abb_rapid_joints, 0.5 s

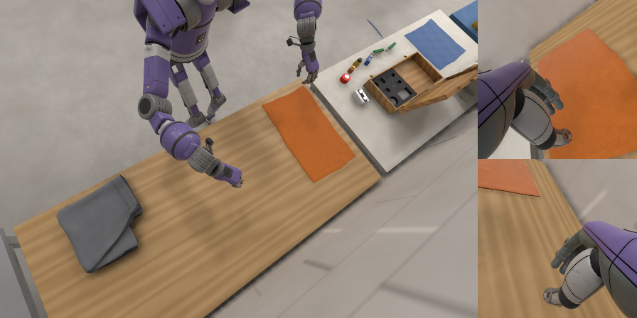R joints 81 45 -32 65 73 -75 -30, 626 -346 993, 0 1 -100, 84 54 1, 30, tips 15 24 124, 21 70 125, 4 69 126, -12 70 121. L joints 121 70 -101 120 62 -60 51, 498 248 1013, 0 0 -100, -99 13 0, 31, tips 15 -24 124, 21 -69 125, 4 -69 125, -12 -70 122. Torso joints 454. Base. Camera 732 -539 1868, -15 30 -94, 68 72 12
T_ROB_R: MoveAbsJ [80.7,45.1,-31.7,64.7,72.6,-75.3,-30.1], vmax, fine, tool0;
T_ROB_R: g_MoveTo 30.3;
T_ROB_R: Set_thumb [14.9,24.2,124.3];
T_ROB_R: Set_index [21.2,69.8,125.0];
T_ROB_R: Set_middle [4.1,69.4,125.6];
T_ROB_R: Set_ring [-12.2,69.9,121.3];
T_ROB_L: MoveAbsJ [120.7,70.4,-101.0,120.5,61.9,-59.6,51.5], vmax, fine, tool0;
T_ROB_L: g_MoveTo 30.6;
T_ROB_L: Set_thumb [15.3,-23.9,124.4];
T_ROB_L: Set_index [20.9,-69.4,125.4];
T_ROB_L: Set_middle [4.1,-69.5,125.1];
T_ROB_L: Set_ring [-12.3,-70.0,121.7];
Set_torso [454.2];
Set_base [0.0,0.0,0.0];

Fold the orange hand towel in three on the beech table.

T_ROB_R: MoveAbsJ [80.7,45.1,-31.7,64.5,72.6,-75.3,-30.2], vmax, fine, tool0;
T_ROB_R: g_MoveTo 30.0;
T_ROB_R: Set_thumb [15.3,23.7,124.3];
T_ROB_R: Set_index [21.2,69.6,125.0];
T_ROB_R: Set_middle [4.0,69.9,125.8];
T_ROB_L: MoveAbsJ [120.7,70.2,-101.0,120.5,61.9,-59.6,51.6], vmax, fine, tool0;
T_ROB_L: g_MoveTo 30.7;
T_ROB_L: Set_thumb [14.8,-23.5,124.4];
T_ROB_L: Set_index [20.7,-69.9,125.4];
T_ROB_L: Set_middle [4.1,-69.3,125.0];
T_ROB_L: Set_ring [-12.8,-70.0,122.0];
Set_base [38.5,69.8,-3.1];
